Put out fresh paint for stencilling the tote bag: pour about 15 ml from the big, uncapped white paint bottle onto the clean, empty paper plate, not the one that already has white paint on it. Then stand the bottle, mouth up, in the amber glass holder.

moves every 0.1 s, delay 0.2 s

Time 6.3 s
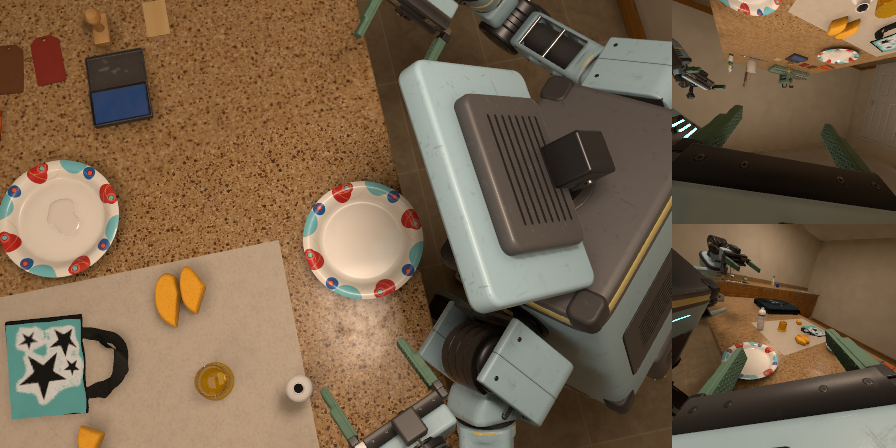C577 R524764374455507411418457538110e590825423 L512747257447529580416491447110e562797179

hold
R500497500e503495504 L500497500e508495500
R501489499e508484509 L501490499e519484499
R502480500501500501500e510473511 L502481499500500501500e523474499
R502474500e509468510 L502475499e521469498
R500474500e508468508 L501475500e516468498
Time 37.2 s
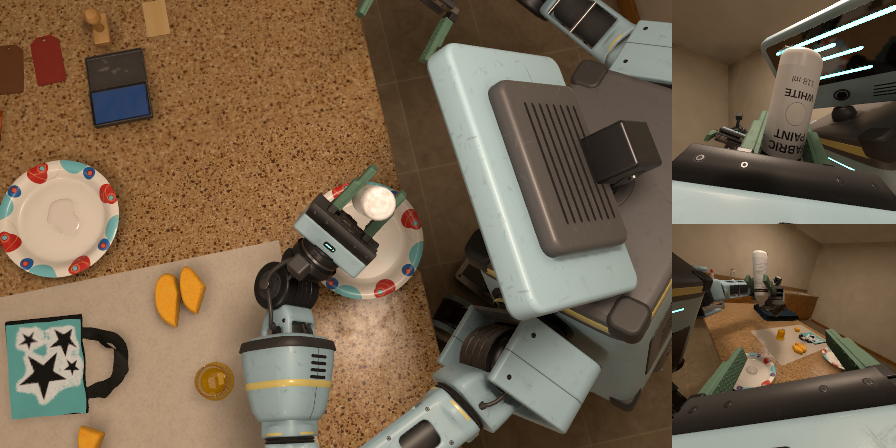C577 R524748374455507411418457538110e599802429 L522742317566454560574525438041e496756208

L491360495511501487500e511475486
L491326491515501482500e508468495
L494392493510501486500e502480500
L500532502496501500500e499506499
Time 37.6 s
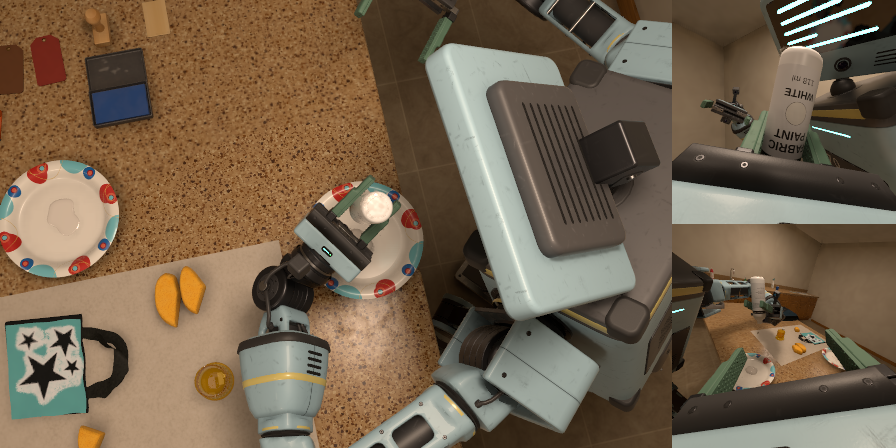C577 R525748374455507411418457538110e599802429 L521730317566452558573522435041e496751209

L503638508486500510500e497527500
L508673508482501515500e488531513
L508609505487502511500
L500469500500502497500
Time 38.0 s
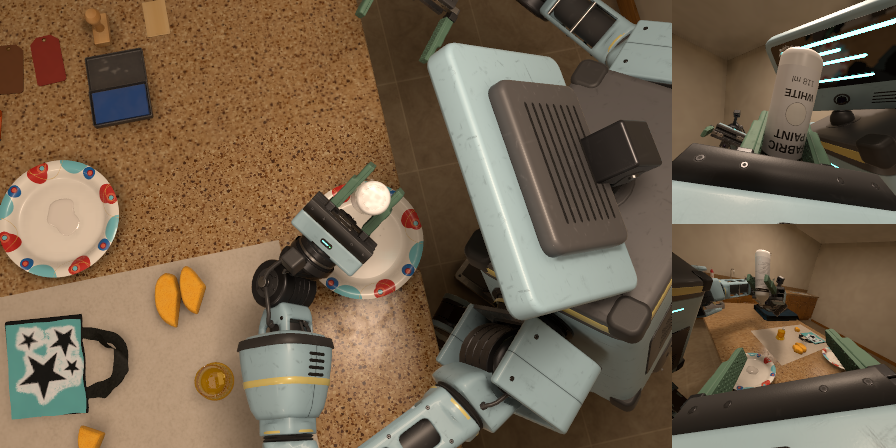C577 R524748374455507411418457538110e599802429 L521742318566454560573519434041e495756209

L492360495511501487500e511474486
L490326490515501482500e508466495
L493391492510501486500e502479502
L500532502497501500500e499506499
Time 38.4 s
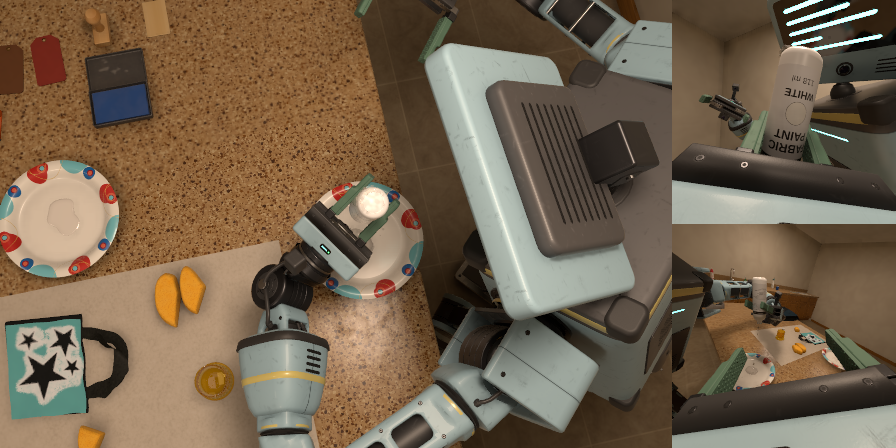C577 R524748374455507411418457538110e599802429 L521740318567455559571517432041e495755209

L504638509486500511500e496526502
L509674509482501516500e488531512
L510644506484501515500e485523521
L507573503491501508500
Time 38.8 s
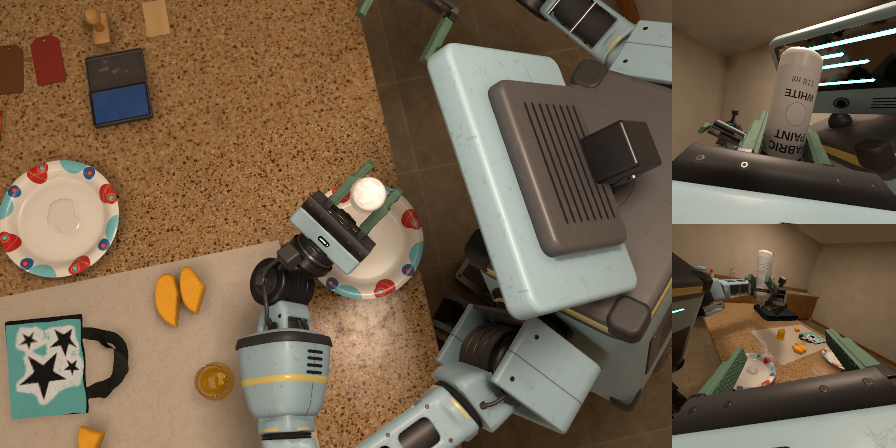C577 R524748374455507411418457538110e599802429 L521751319567458561571514431041e493759212

L503518501
L501501500
hold
hold
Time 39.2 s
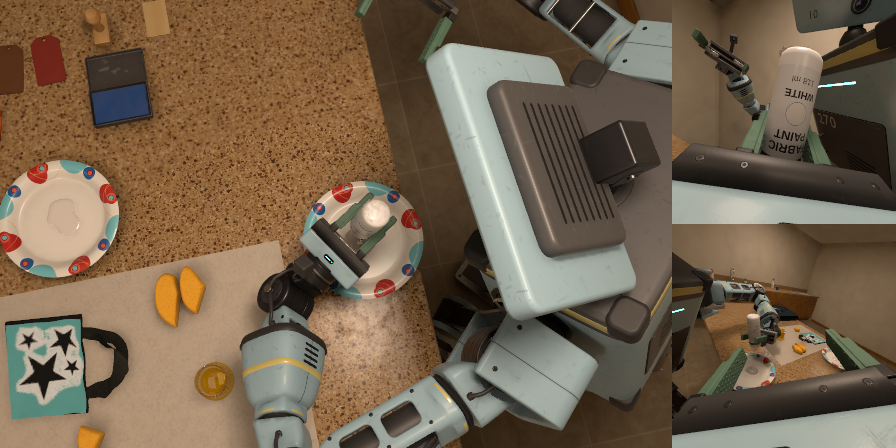C577 R524748374455507411418457538110e599802429 L524780320572472564569514429041e491761215

hold
hold
hold
hold
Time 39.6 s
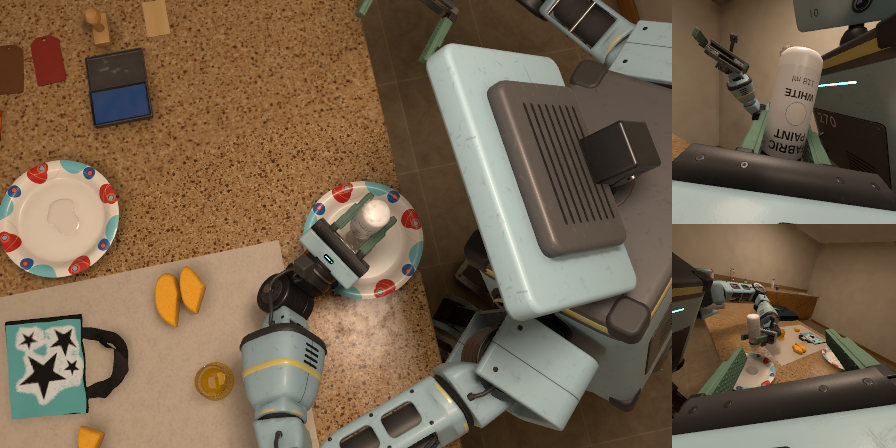C577 R524748374455507411418457538110e599802429 L523780320572472564569513429041e491761215

L496425496511498496500
L493350491522496491500e518477474
L495327486525495490500e514472483
L496347486523494490500e507473497
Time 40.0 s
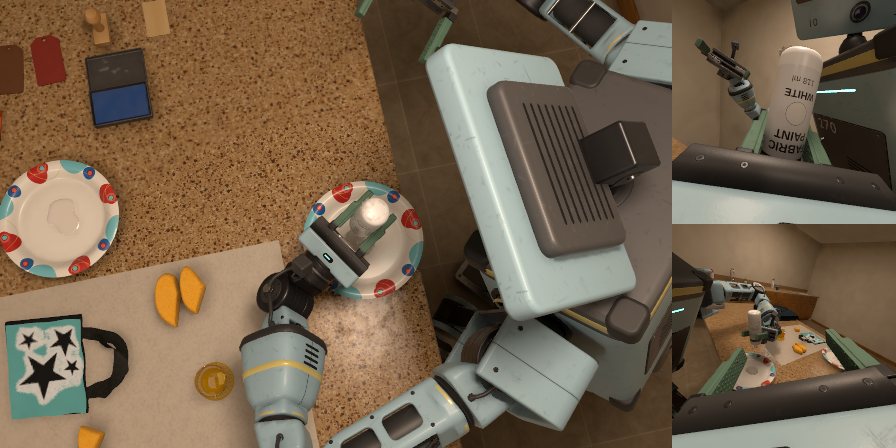C577 R524748374455507411418457538110e599802429 L522757319569462562571518432041e495756209

L501461493512494502500e502496497
L508593502500493515500e502522495
L510660505493494522500e497531501
L514665504491496525500e490528511
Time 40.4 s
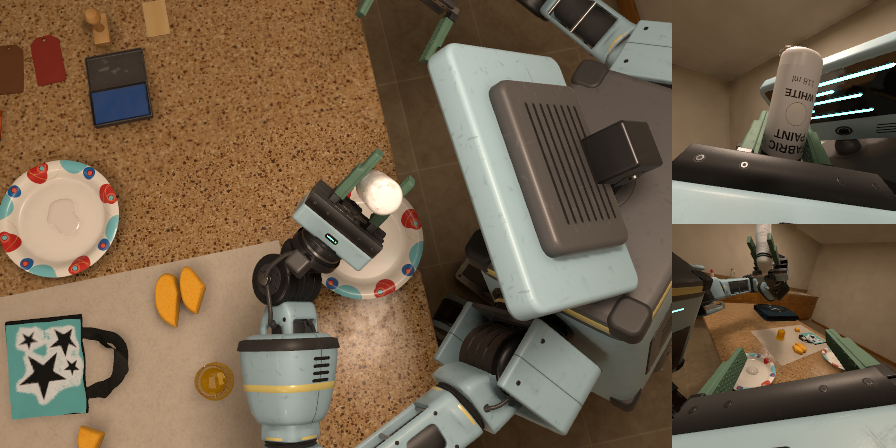C577 R525748374455507411418457538110e599802429 L522715315563446556576530443041e497751208

L508556501499498512500e497509502
L497414496509499495500e509485490
L493344493514500487500e510472488
L493338490516500483500e503471501
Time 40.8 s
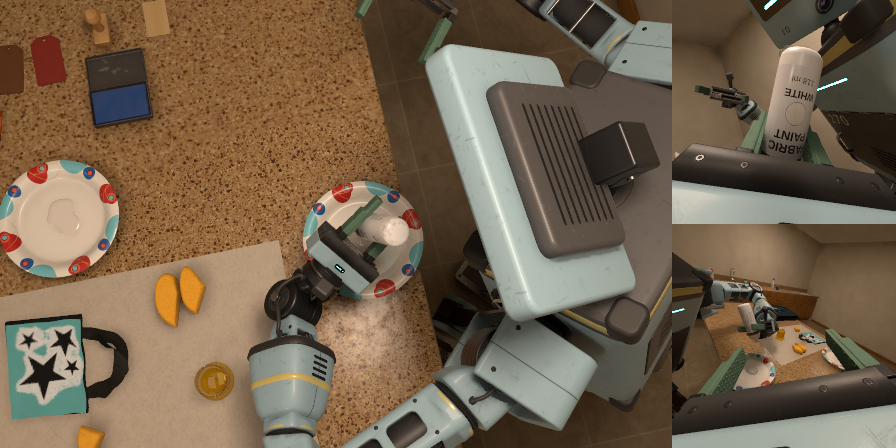C577 R524748374455507411418457538110e599802429 L525760316569462562572546448041e496758207

L495425494508500490500e500487502
L501555503495500503500e502513497
L505641507487500512500e498527499
L509668507484500517500e490527511
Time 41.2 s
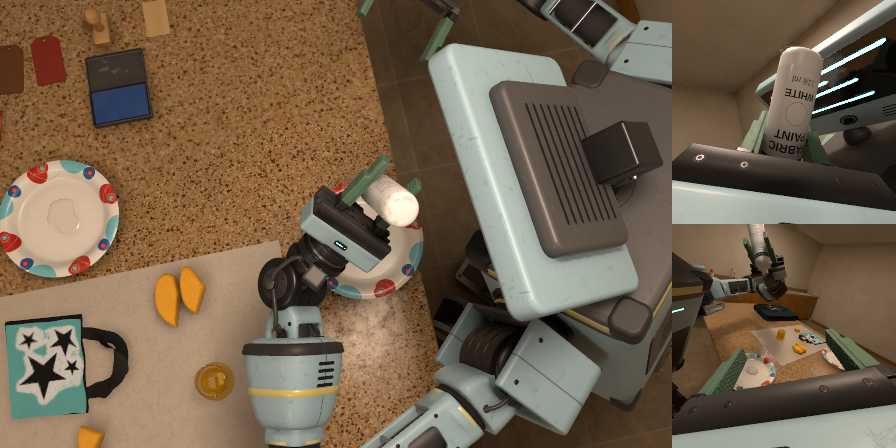C577 R525748374455507411418457538110e599802429 L524713314563445555578542454041e497751207

L507607505488501512500
L499468500500502497500
L492362496510501486500e510475487
L491331491514501482500e506469497
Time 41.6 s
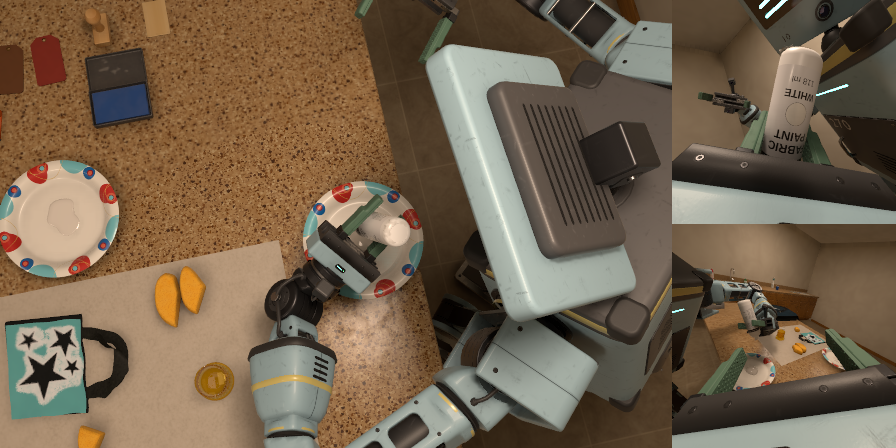C577 R524748374455507411418457538110e599802429 L525767316569464563571545447041e496760208

L493384492510502485500e501477503
L499515501497502497500e499502499
L503625508486501508500e499525499
L506668508482501514500e491530509
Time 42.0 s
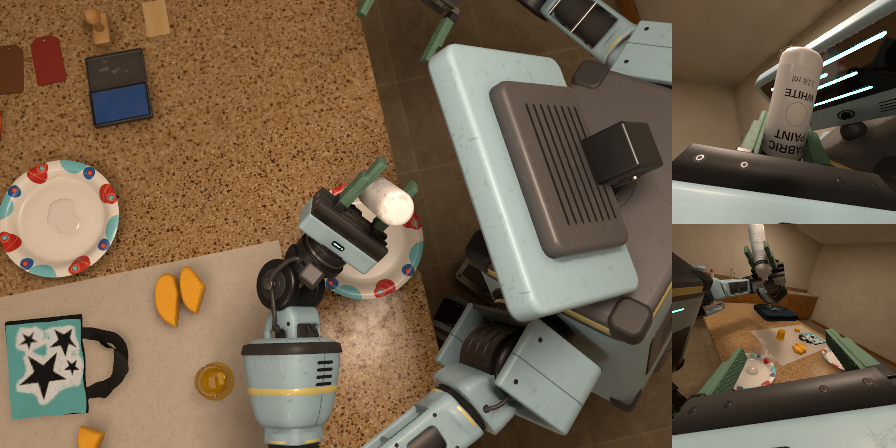C577 R525748374455507411418457538110e599802429 L523713314563444555578539450041e497751207

L508631506484503513500e488520514
L501498502495503499500e499496502
L492377497507502486500
Re500500500 L490332492513502481500e508470493
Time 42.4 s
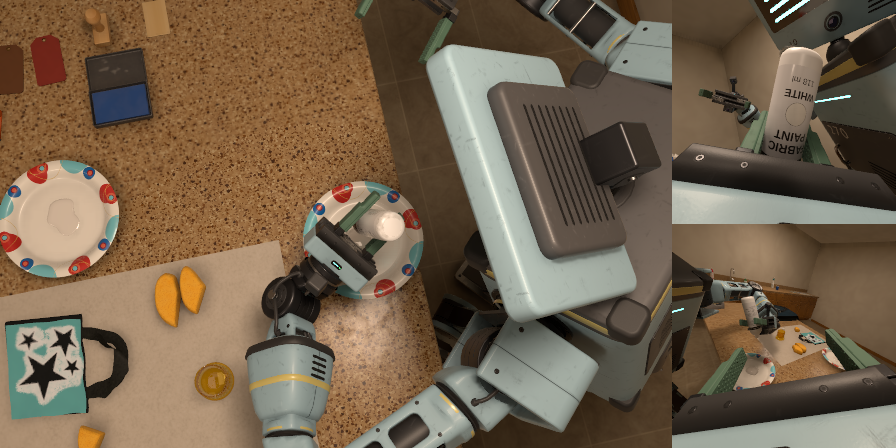C577 R524748374455507411418457538110e599802429 L525769317570466563571537440041e495760209

L491362491511503481500e501473503
L497487499499503494500e499498500
L502610508487502507500e498522500
L505665510481502512500e491529508
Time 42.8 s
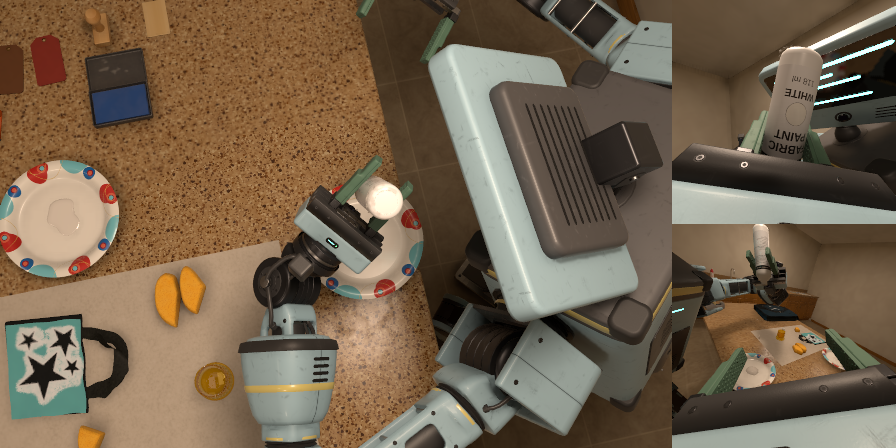C577 R525748374455507411418457538110e599802429 L522713315562444555576529442041e496750208

L508650508481502513500e487523516
L502528502493503501500e497502503
L493393497506502488500e509480489
L490332493512502482500e509470490
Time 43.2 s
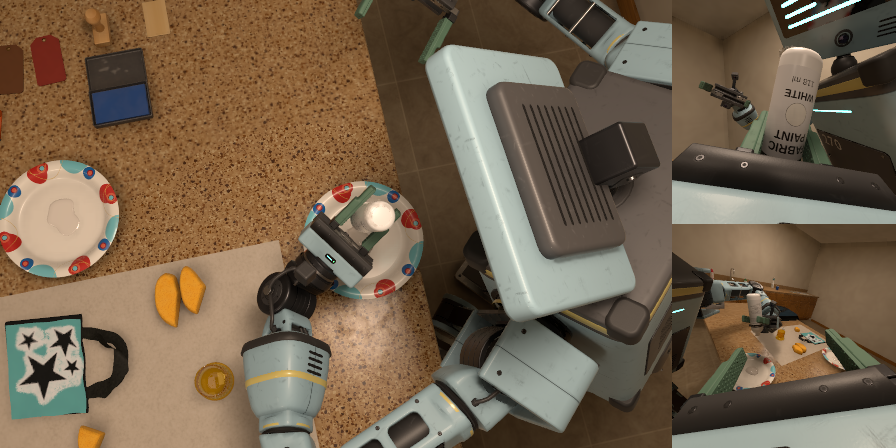C577 R524748374455507411418457538110e599802429 L523770318570466563571523434041e493760211

L492347490513502481500e504471501
L497472498501502493500e500494501
L503606508488501506500e498521500
L505667509482501513500e491531509
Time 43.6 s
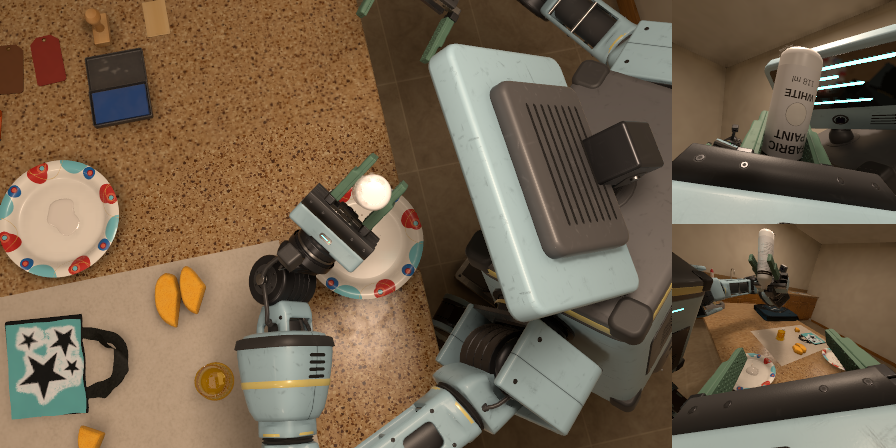C577 R525748374455507411418457538110e599802429 L521712316563444554573518434041e496750209

L509664508481502515500e484527521
L509602505487502511500e487514519
L505535502494501505500e496504506
hold
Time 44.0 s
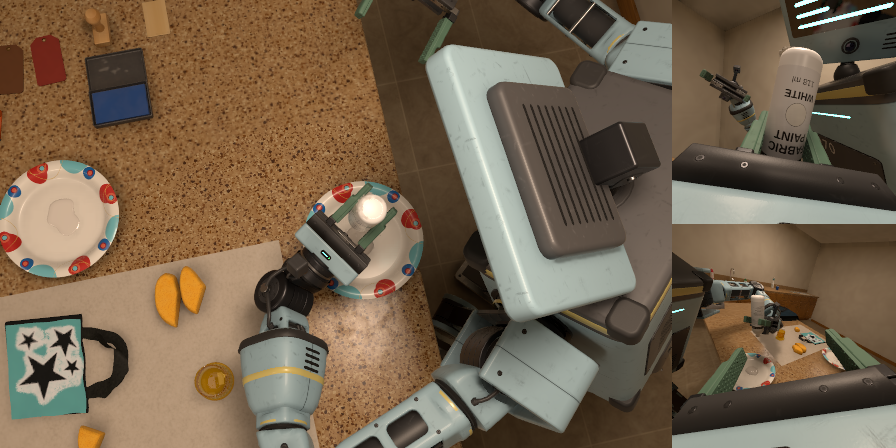C577 R524748374455507411418457538110e599802429 L522771319570466563570514430041e492760213

hold
hold
hold
hold
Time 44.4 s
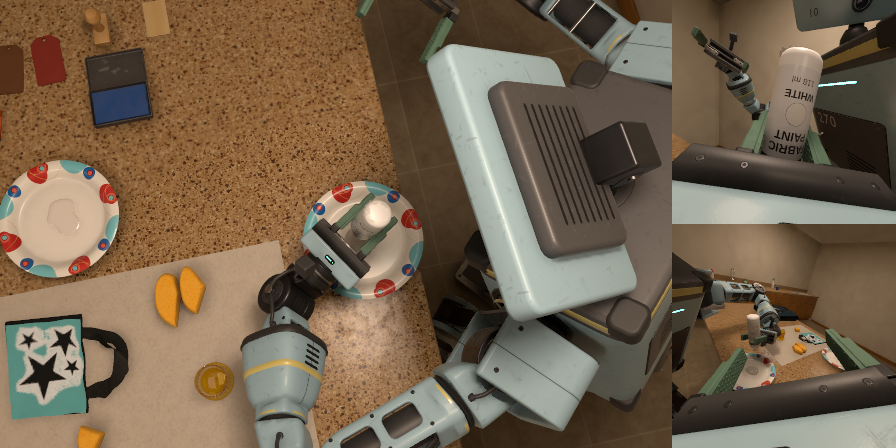C577 R524748374455507411418457538110e599802429 L524780320572473564569513429041e491761215

hold
hold
hold
hold
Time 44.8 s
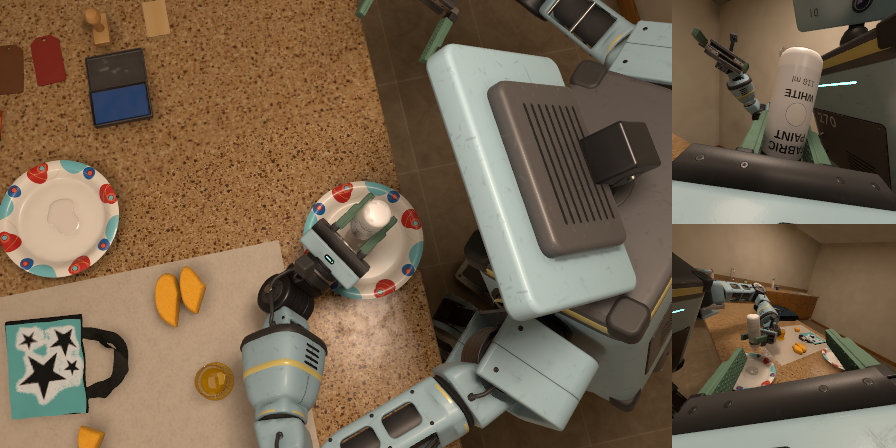C577 R524748374455507411418457538110e599802429 L524780320572473564569513429041e491761215

L500501500503499507500
L500501500507497515500
L500502501510495523500
L500503501513494528500
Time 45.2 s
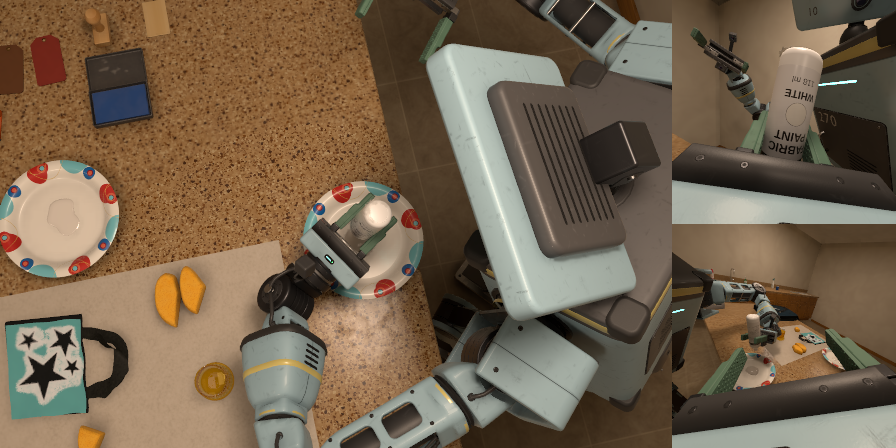C577 R524748374455507411418457538110e599802429 L524780320573476564568521430041e491761214

L501503500516496531500
L500503499517497533500e505494493
L497502498518498533500
L494500495518500533500
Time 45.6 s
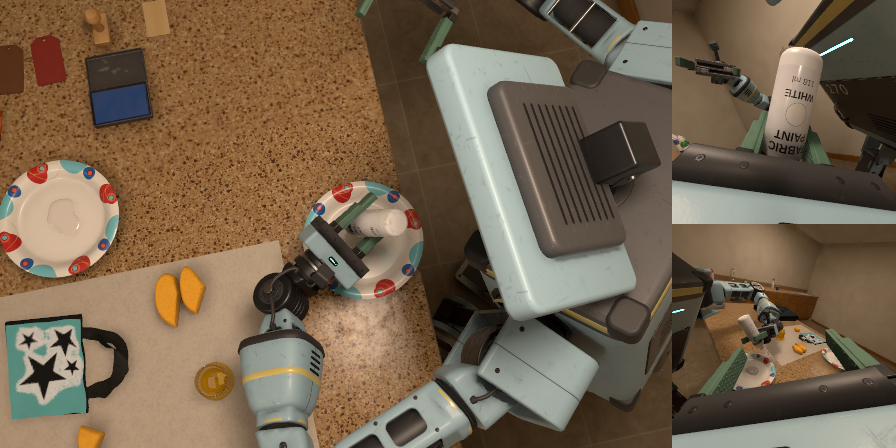C577 R524748374455507411418457538110e599802429 L524781320575493566555563445041e494760211

L491499492518501533500
L488498489519501532500
L484497486519501532500
L480497484519500532500
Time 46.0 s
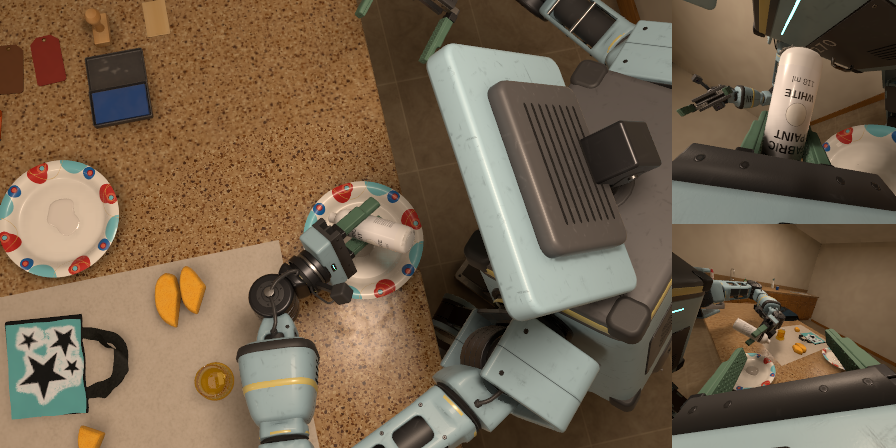C577 R524748374455507411418457538110e599802429 L521781317574511567514594469041e497759206

L476497482519498532500
L473497479518496533500
L471498478516493533500
L470499477514492533500
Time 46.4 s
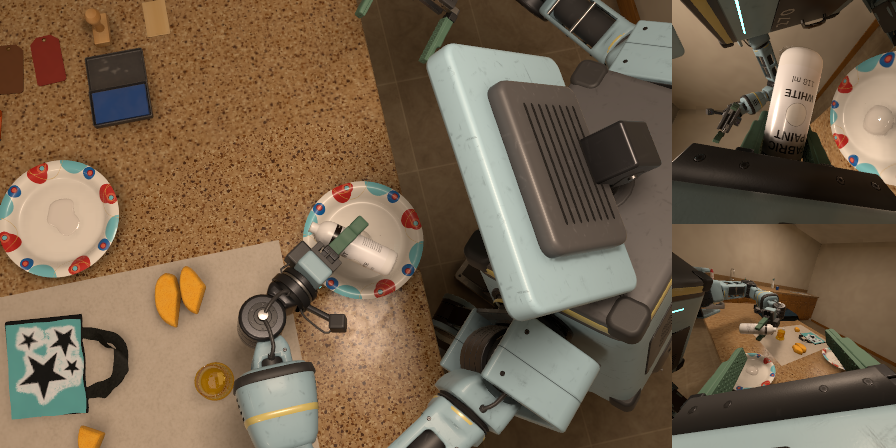C577 R524748374455507411418457538110e599802429 L512780311566523572473596495041e503760199

L469499477512491534500
Re500500500 L467500477510489535500e533514480
L466501476508489535500e533518482
L465500474506488535500e532516485
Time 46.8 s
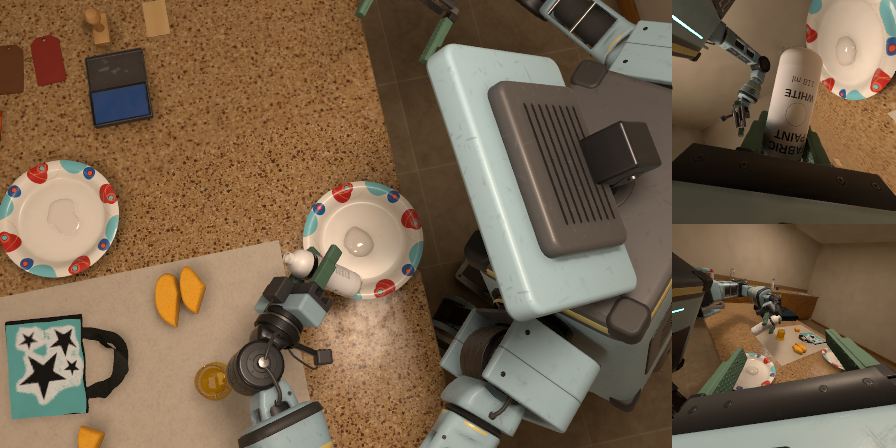C577 R524748374455507411418457538110e599802429 L497779300538533586424564509041e520765186

L461501471502485533500e532512487
L458501467499481530500e532510489
L454500463497478522500e529509491
L451501460497476512500e521505494
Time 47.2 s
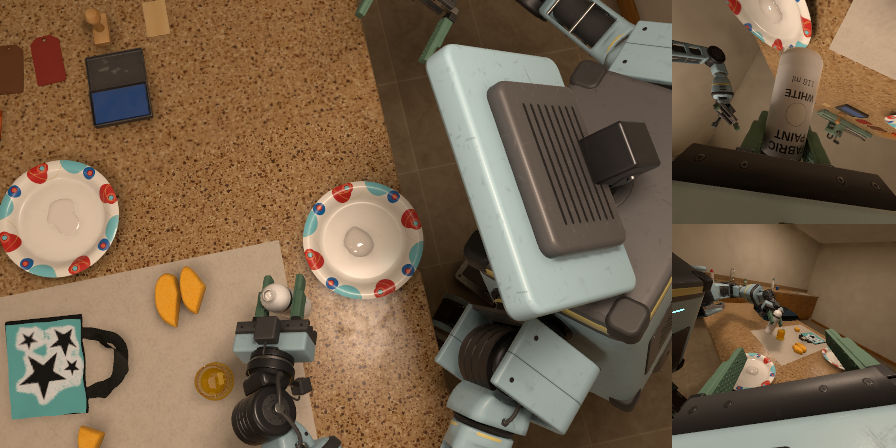C577 R524748374455507411418457538110e599802429 L480779288500537593402517494041e534771180

L451503459498478505500e513499496
L455510460499483501500e505501499
L464516468500491500500
L475522477500497500500
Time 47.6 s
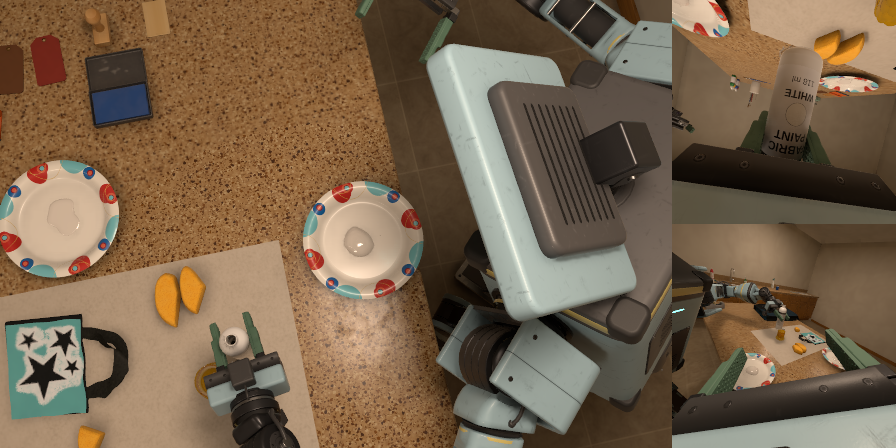C577 R524748374455507411418457538110e599802429 L459780271464537586408500462041e540772178

L485520486500499500500
L492514493
L497508498
hold
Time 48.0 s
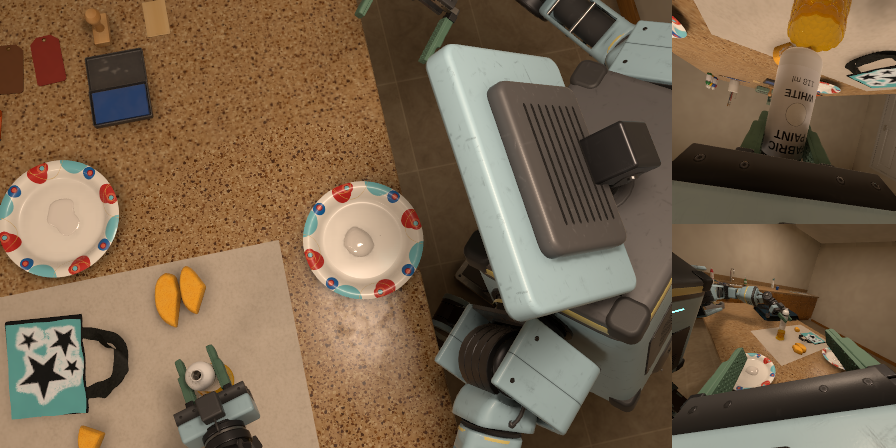C577 R524748374455507411418457538110e599802429 L448789262460537584410500457041e539774179

hold
hold
hold
hold
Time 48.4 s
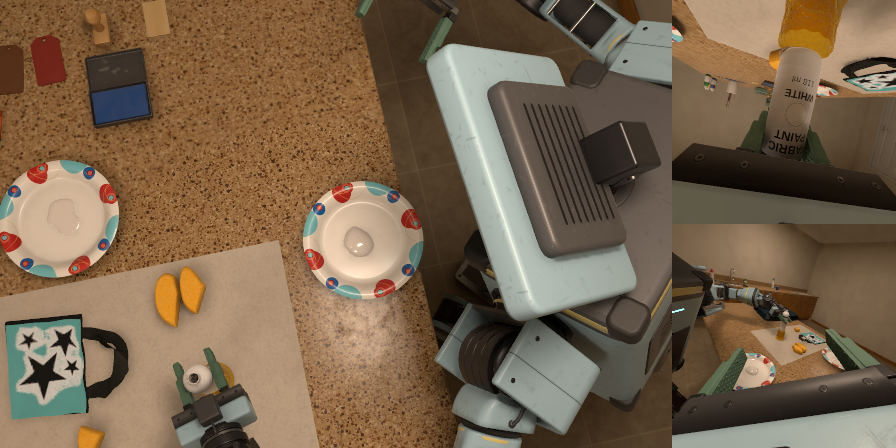C577 R524748374455507411418457538110e599802429 L448790262460537584410500457041e538774179

L501500500
hold
hold
hold
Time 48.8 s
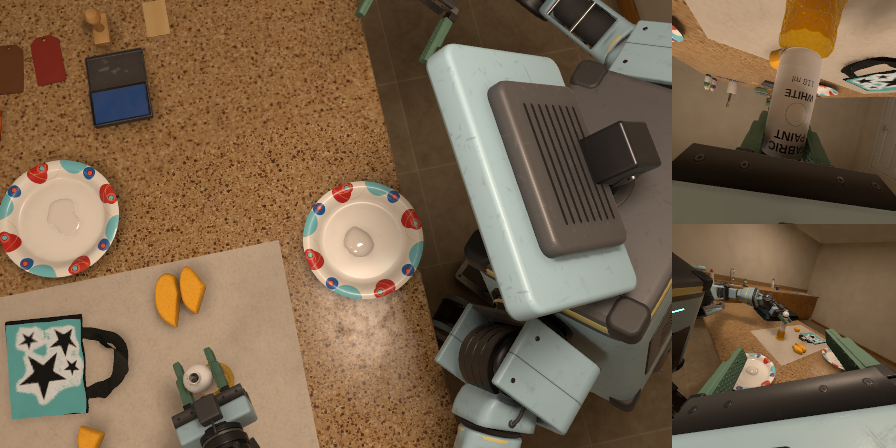C577 R524748374455507411418457538110e599802429 L448790262460537584410500457041e539774179

hold
hold
hold
L500501499
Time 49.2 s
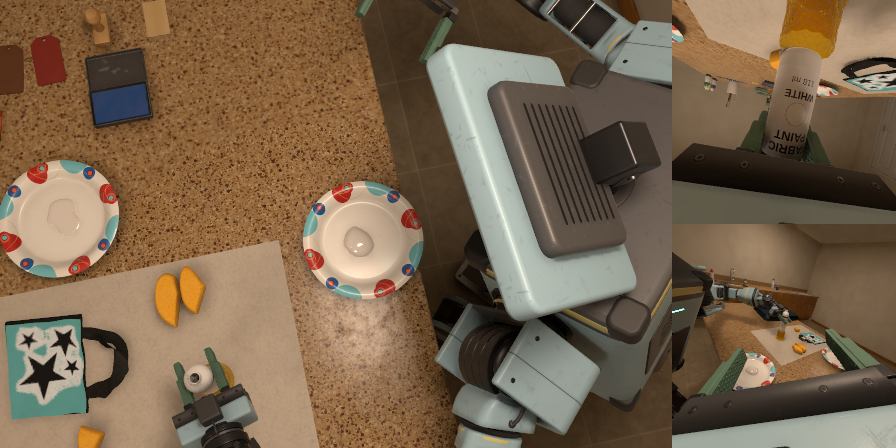C577 R524748374455507411418457538110e599802429 L448790262460537584410500457041e539774179

L500502498
L500505498
L500509499
L500512500
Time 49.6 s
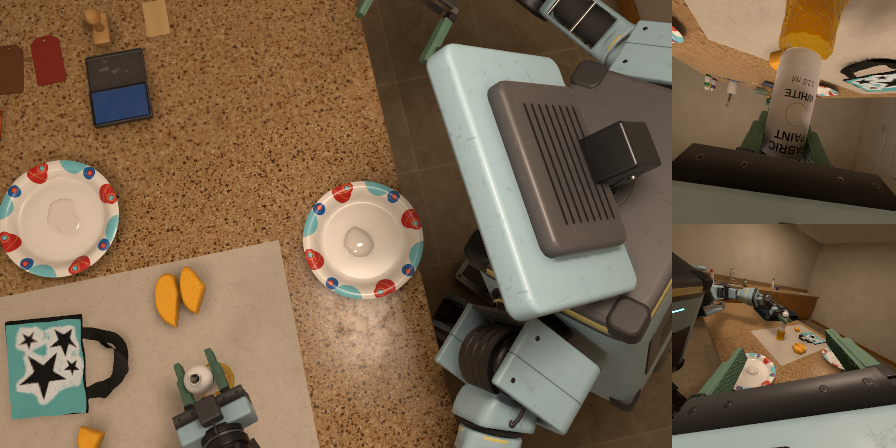C577 R524748374455507411418457538110e599802429 L448791262460537584410500457041e539774179

L500514500
L500516500
L500518500
L500517500
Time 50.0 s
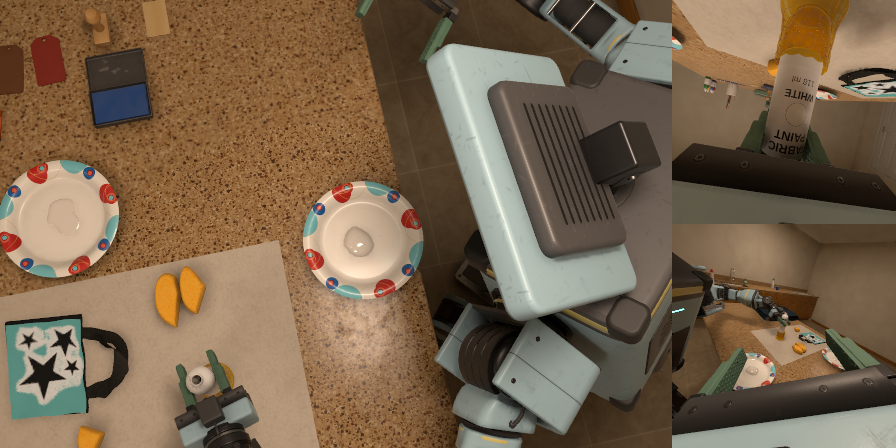C577 R524748374455507411418457538110e599802429 L448796262460537584410500457041e539775179

L500515500
L500512500
L500508500e500505501
hold
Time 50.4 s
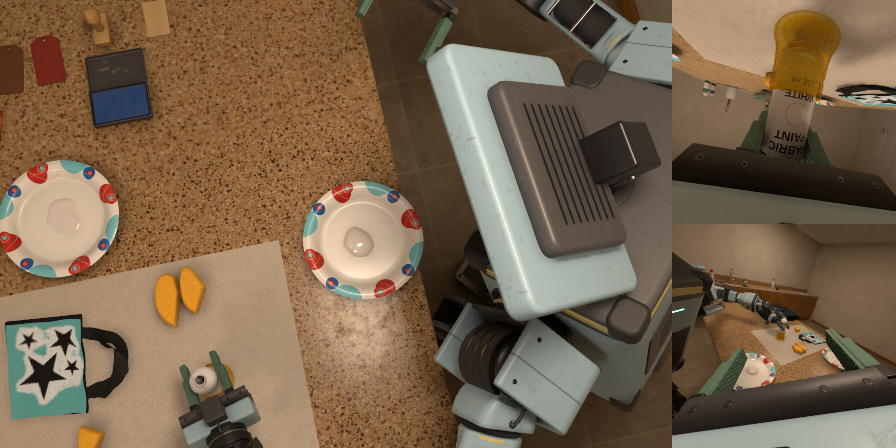C577 R524748374455507411418457538110e599802429 L448803262460537584410500457041e539776179

hold
hold
L500502500500500500531
hold
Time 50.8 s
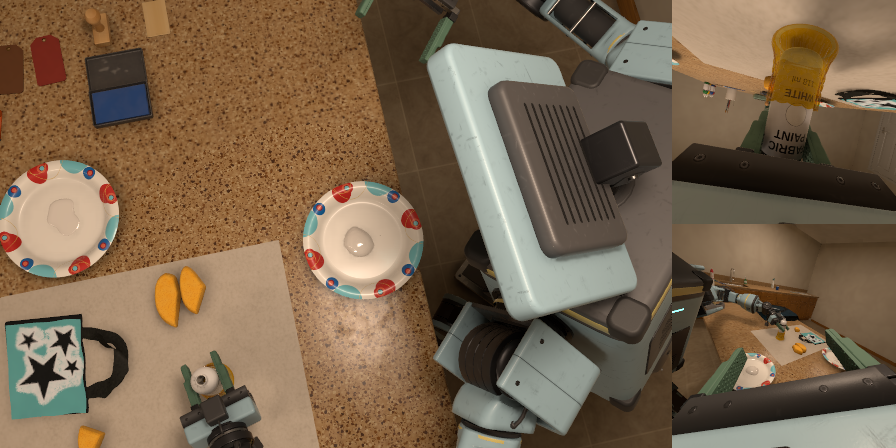C577 R524748374455507411418457538110e599802429 L448804262460537584410500457041e539777180

hold
hold
hold
hold
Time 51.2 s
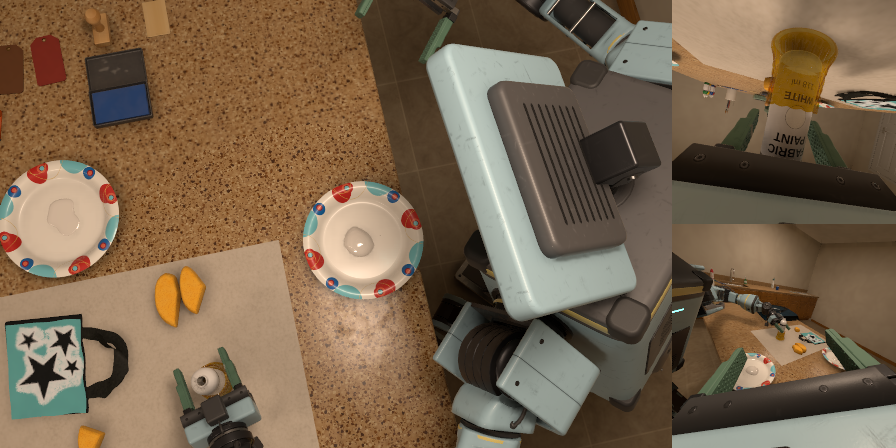C577 R524748374455507411418457538110e599802429 L448805262460537584410500457072e539777180

L502499496500500499520
L505496490
L509492482
L513488475
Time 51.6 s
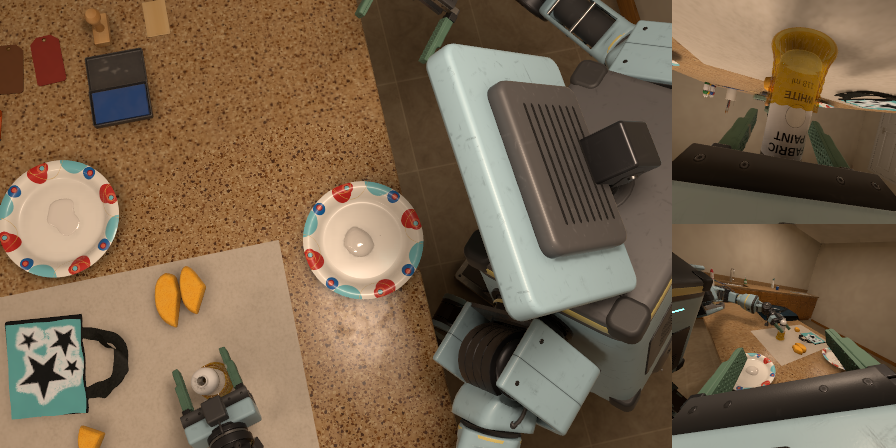C577 R524748374455507411418457538110e599802429 L449804260460537584410500457079e541778179

L516483470
L517477468e527505497
L516474470
L513473474
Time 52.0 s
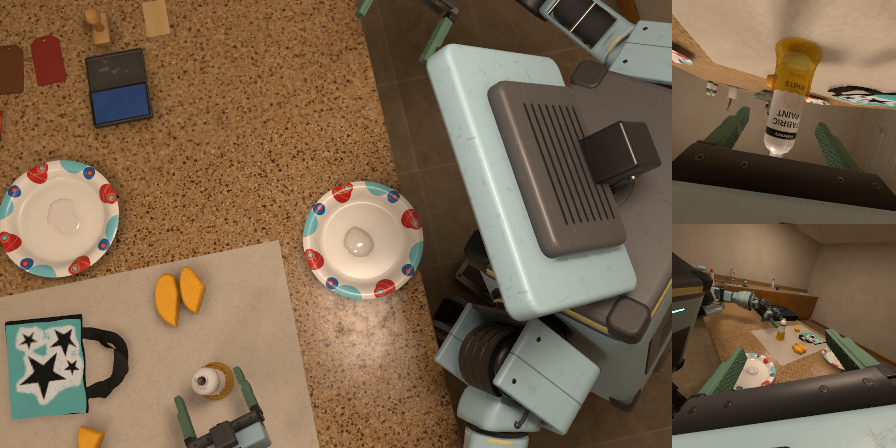C577 R524748374455507411418457538110e599802429 L453799251460537584410500457092e549778178

L510476480
L507481485
L504488491
hold
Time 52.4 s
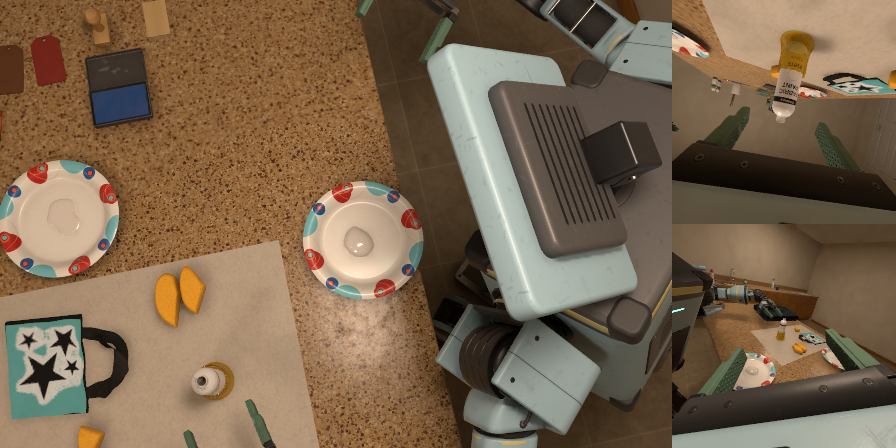C577 R524748374455507411418457538110e599802429 L459788239460537584410500457092e557778177

L500499499
hold
hold
hold
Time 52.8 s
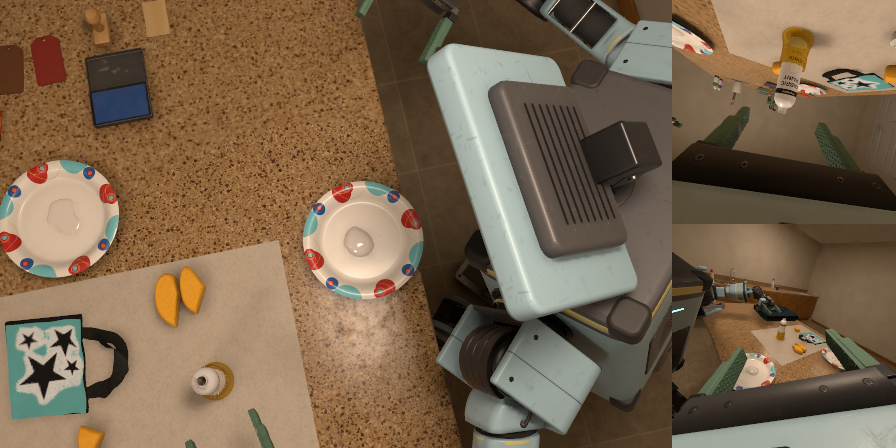C577 R524748374455507411418457538110e599802429 L460785236460537584410500457092e558778176

hold
hold
hold
hold
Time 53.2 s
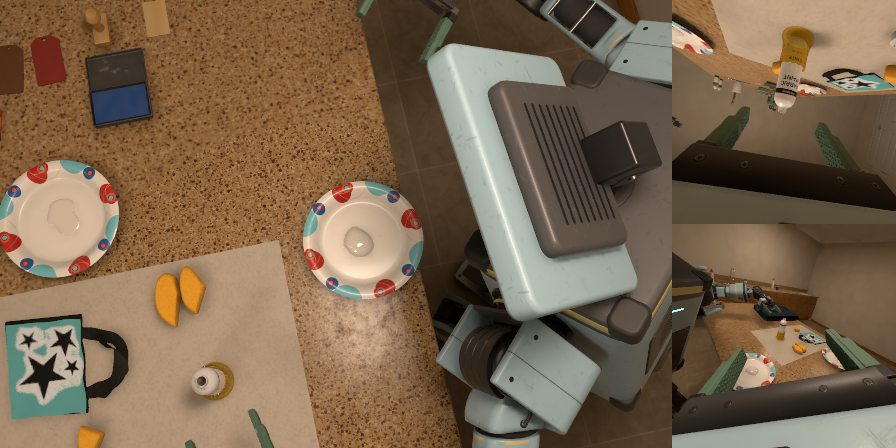C577 R524748374455507411418457538110e599802429 L460785236460537584410500457092e558778176

hold
hold
hold
hold
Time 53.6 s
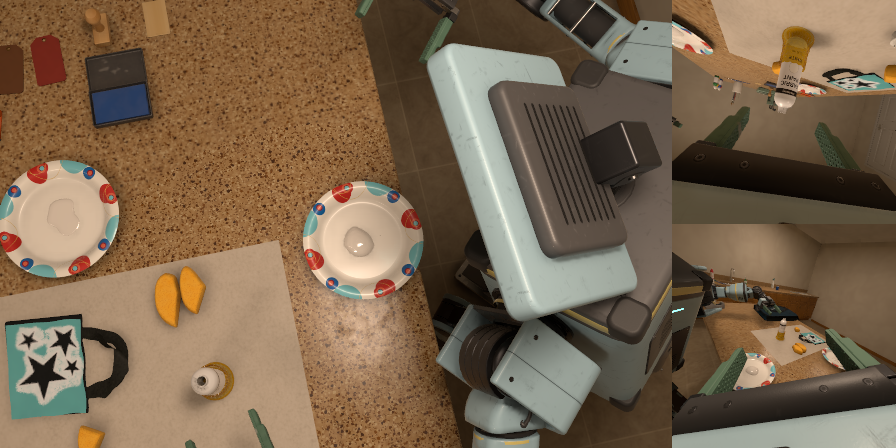C577 R524748374455507411418457538110e599802429 L460785236460537584410500457092e558778176

hold
hold
hold
hold
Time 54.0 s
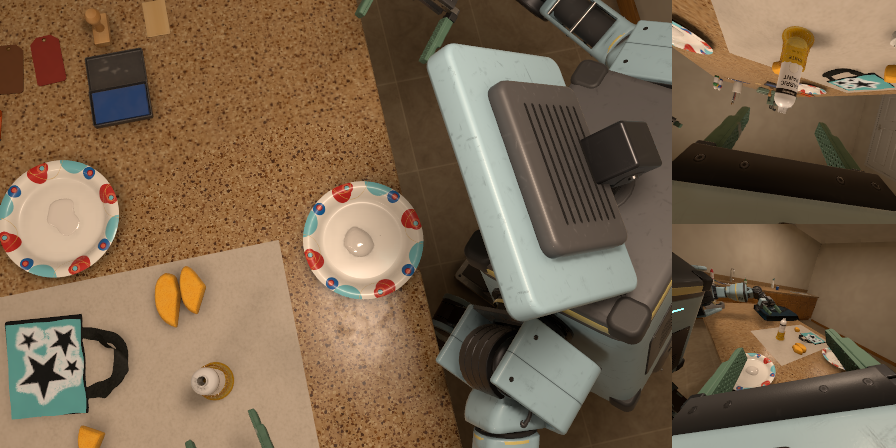C577 R524748374455507411418457538110e599802429 L460785236460537584410500457092e558778176

done
